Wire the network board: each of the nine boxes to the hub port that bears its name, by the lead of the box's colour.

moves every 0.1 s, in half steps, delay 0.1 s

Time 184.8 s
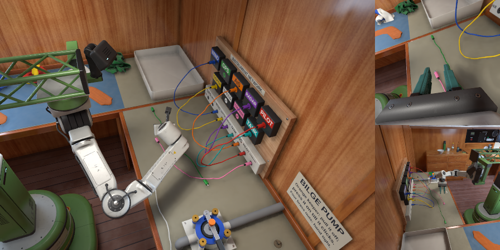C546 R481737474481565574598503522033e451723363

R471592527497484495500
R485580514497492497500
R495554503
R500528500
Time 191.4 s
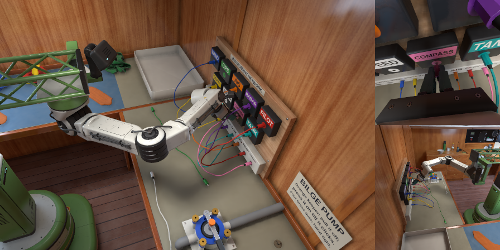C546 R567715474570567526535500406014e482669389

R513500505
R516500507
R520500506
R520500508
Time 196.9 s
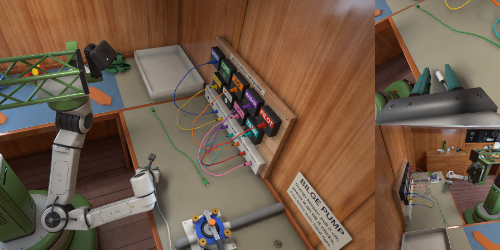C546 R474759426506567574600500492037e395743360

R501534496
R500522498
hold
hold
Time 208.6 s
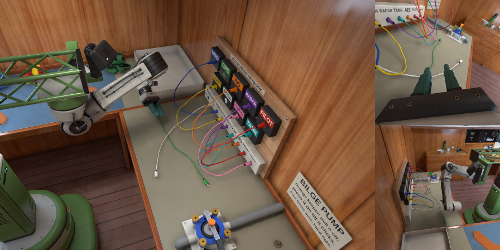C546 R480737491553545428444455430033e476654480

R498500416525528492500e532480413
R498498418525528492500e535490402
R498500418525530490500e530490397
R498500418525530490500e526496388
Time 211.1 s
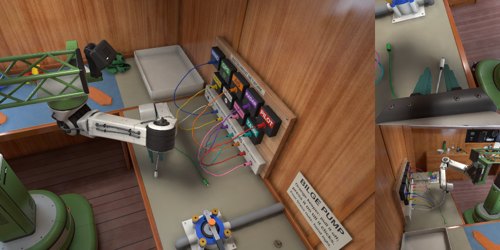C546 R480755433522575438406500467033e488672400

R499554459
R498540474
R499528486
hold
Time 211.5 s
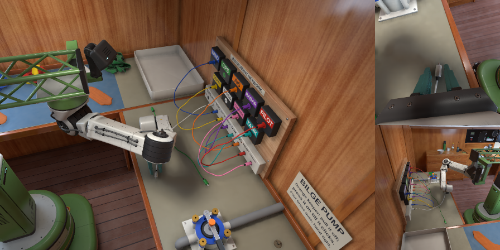C546 R479766425521575437405500469033e486679394

R498504500
hold
R500500500500500500467
hold
R500498500
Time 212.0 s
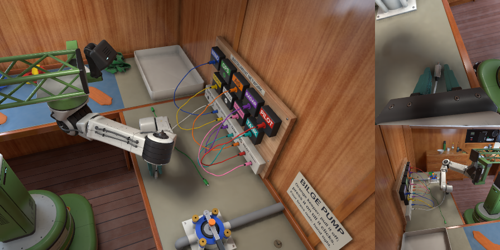C546 R479767425520575437405500469033e486680393

hold
hold
hold
hold
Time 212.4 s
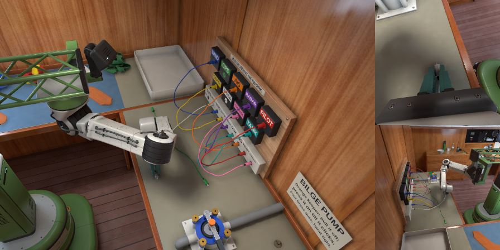C546 R479767425520575437405500469014e486680393

hold
hold
hold
hold
R503482505
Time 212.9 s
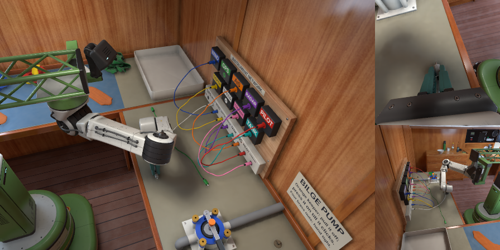C546 R479767425520575437405500469014e486680393

R507460513500498500500
R514434526498490500500
R520420536497480503500
R524418544495470503500
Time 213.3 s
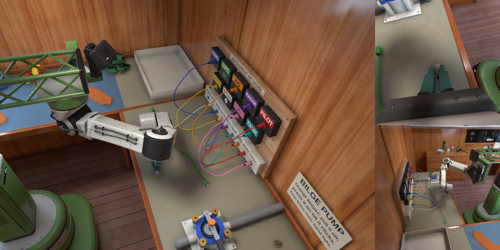C546 R481759428522575438406500466014e486674395

R529424547493464504500
R536430553493462504500
R542432560493464504500
R548436569492464502500
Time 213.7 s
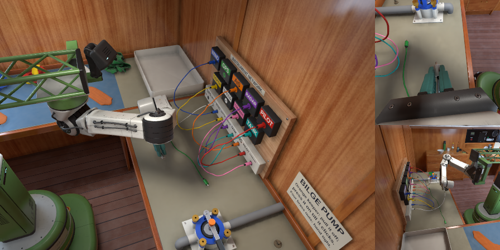C546 R487743438535573441417495445014e486661402

R553440574492462502500
R556442576493462504500
R556440576493462504500
R554440576493462504500
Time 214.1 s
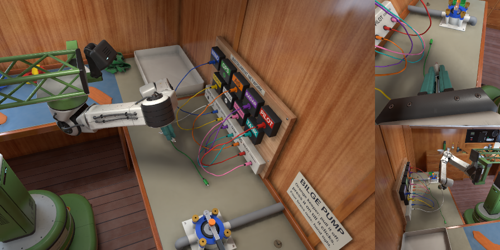C546 R498730453548571448435489425014e485651411

R554442576493460504500
R554442576494460501500e496486519
R554440576494462501500e503500514
R554442576493462504500e503502516
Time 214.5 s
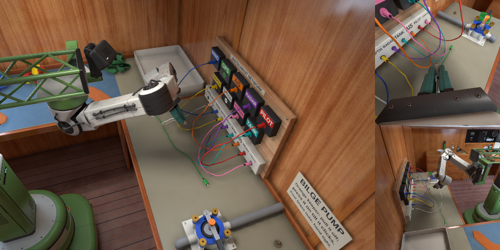C546 R509718469559570460458484411014e484644417

R552442577493462504500e507510515
R552444577493462504500e505508515
R553448574493462504500e504502518
R556460565492460502500e510518510
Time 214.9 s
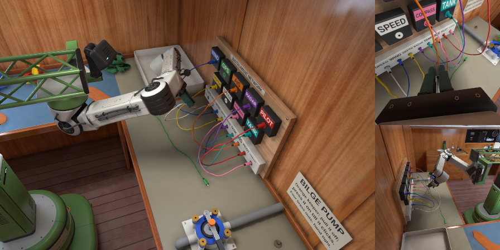C546 R520706485566570473484478404014e485646421

R559482554494460501500e515532501
R564510539495462503500e514538491
R568530528493462504500
R574546518493464504500
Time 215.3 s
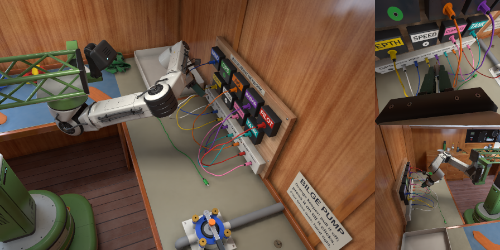C546 R533701497570571488512472405014e487651422

R577554514495470503500
R572552511498480500500
R559542509500490500500
R538526506
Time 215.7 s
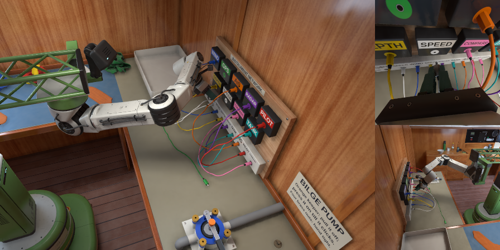C546 R548711501570572500532469410014e490660420

R519514502
hold
hold
hold
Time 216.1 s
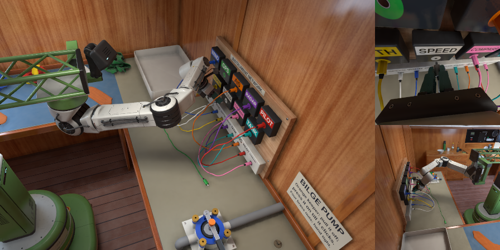C546 R554715501570572501533469411014e491663422

R500500500
R504500501
R509500502
R511500502
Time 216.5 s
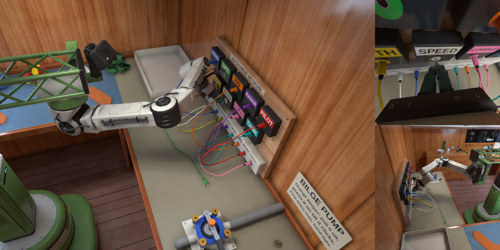C546 R555715502570572501533469411014e492663422

R511500504
R511500504
R509498504
R511498504
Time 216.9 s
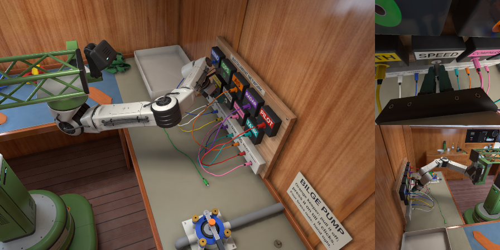C546 R557715502569572501533469411014e492664423

R513498505
R515498505
R518500506
R520500506
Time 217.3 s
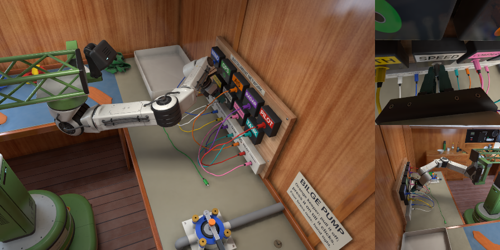C546 R558715503568573500533469411014e492664424

R520500506
R524498507
R500500500
R500500500503498495500
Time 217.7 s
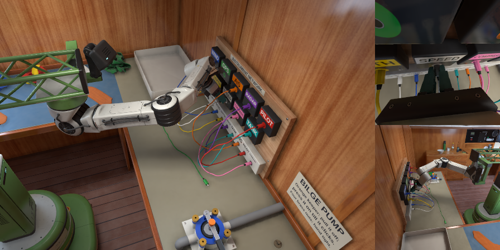C546 R559715503567574499533469411014e492664426

hold
R502498502500500500500
hold
hold
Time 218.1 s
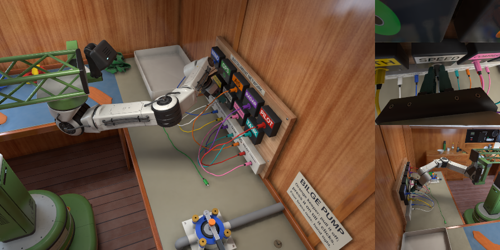C546 R559715503569573500533469411014e492664425

R500500500
hold
R500500500500500500500
hold
R500500500500500500513
hold
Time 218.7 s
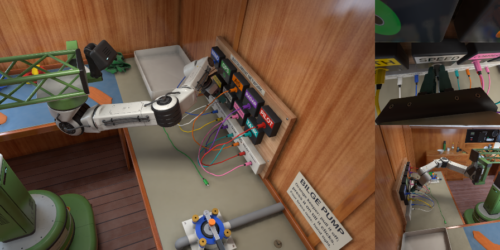C546 R559715503569572500533469411014e492664425

hold
hold
hold
hold
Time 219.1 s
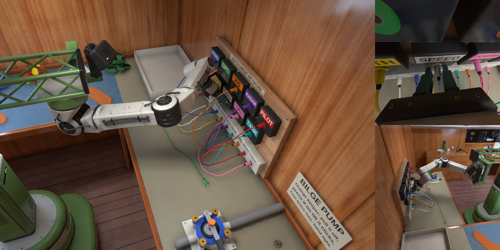C546 R559715503569572500533469411027e492664425

R494494499
R479480499502500498500
R460464497
R437450492
R418442490
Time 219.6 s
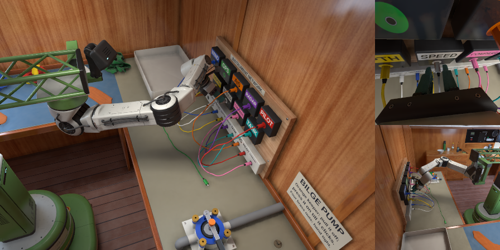C546 R554712503570572501533469411027e491661423

R404444484e483462471
R401456477500502500500e489484470
R400468467502508500500e489486470
R402482456504516499500e486480472
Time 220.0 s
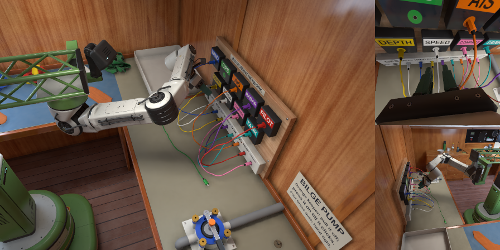C546 R536701499570571501532469411027e488654416

R405498443507524496500e484478475
R421518430509530496510e489494470
R448536415511532495500
R475550405509532496500
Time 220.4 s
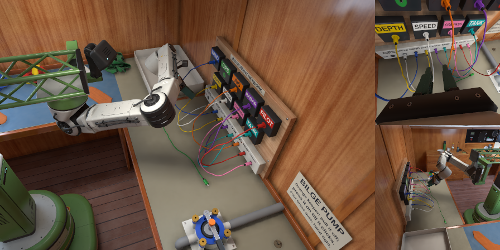C546 R517700488572569494518473405027e485651410

R494558401509532496500
R503560403509528496500
R509560402509528496500
R509558402507528496500
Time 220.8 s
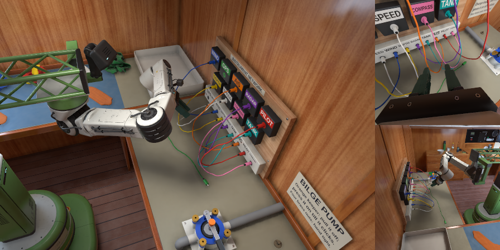C546 R514711468572568484496481402037e483657397

R507558402507528496500
R507558402509526496500
R507558402509526494500
R507558402509526494500
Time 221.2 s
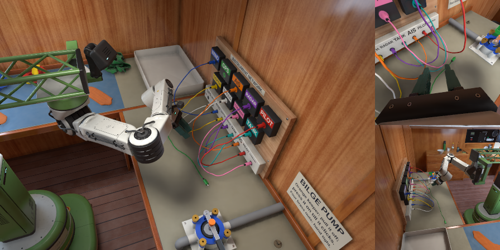C546 R516724447569567474476487404037e477665382

R507560404509526496500
R510562406509526496500
R515564411507526496500
R528568424507524496500e473542469
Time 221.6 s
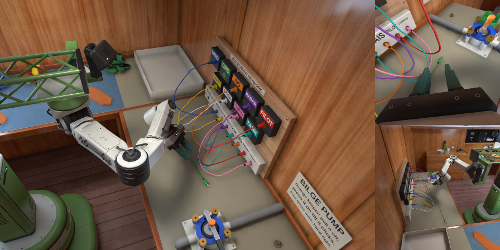C546 R518736427566567466458495409037e468675368

R549574452505518497500
R561572478503512497500
R560560501
R548540512
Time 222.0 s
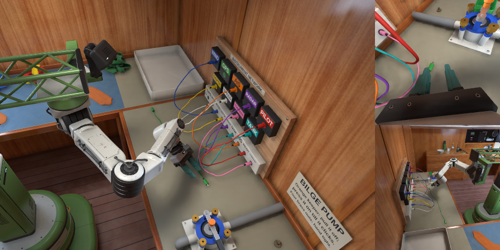C546 R527752416562567459446500416037e465685365

R530522514
R512508508
R502502502
hold
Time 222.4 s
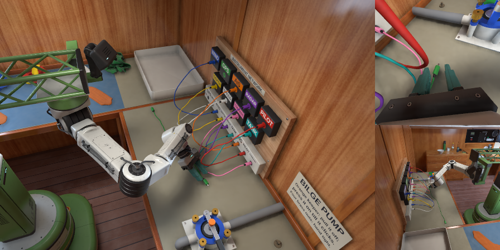C546 R534758418562567459445500416037e469689369

hold
hold
R508506498500504500500
R514516497500506500500
R519530494500508500500
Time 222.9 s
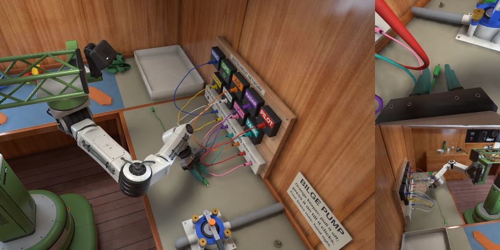C546 R535759417562567458444500417037e469690369

R521538493500508500500
R516534497
R508522498
hold
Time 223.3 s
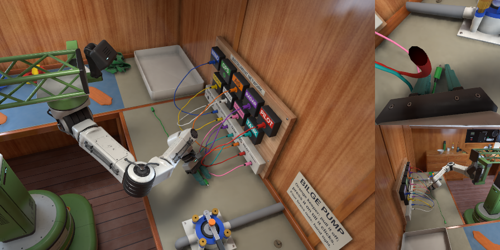C546 R538766416560567455440500420037e471695372

hold
hold
R500500500500500500463
hold
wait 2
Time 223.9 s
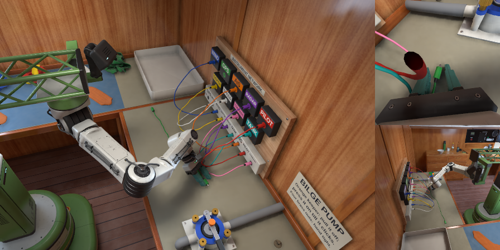C546 R538766416560567455440500420037e471696372

hold
hold
hold
hold
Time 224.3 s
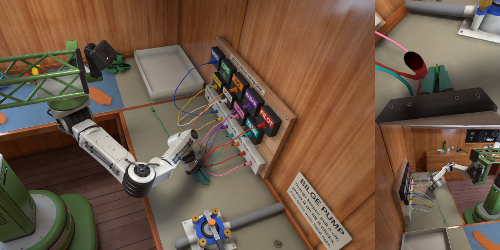C546 R538766416560567455440500420014e471696372

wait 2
R490480502
R476460503
R448448495
R421448485e467462462
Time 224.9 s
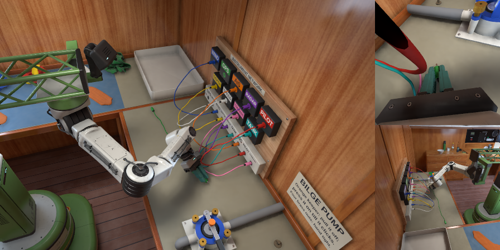C546 R535761417560567456441500420014e471693371

R404454474e457460456
R396466474
R398474492494496501500e482460485
R408472520490492502500e525430527
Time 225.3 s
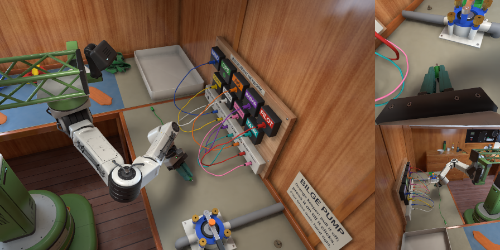C546 R515753412560566456441500419014e462686362

R432478560486488503500e576422583
R451484591482484504500e608430634
R467486610480482504500e611440668
R476486614479482505500e594446684
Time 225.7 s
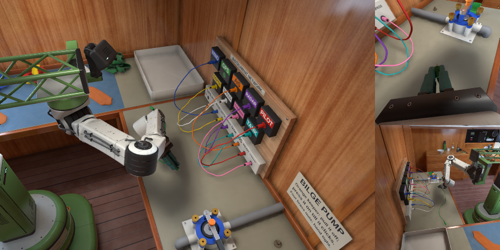C546 R502748426564563455450490414014e475672377

R479488615480482502500e570454695
R479488617480482502500e548466686
R479488615480482504500e525472675
R481488615480482504500e510488654
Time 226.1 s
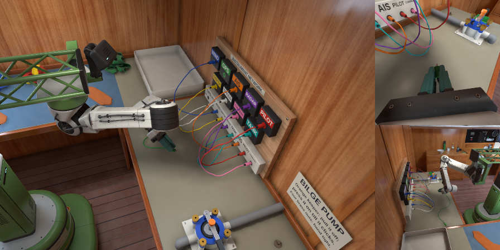C546 R497746450569557455462476411014e490662416

R481488615480482502500e497490644
R479488615480482502500e484490641
R479486615482480502500e478494624
R479488615482480504500e475504608
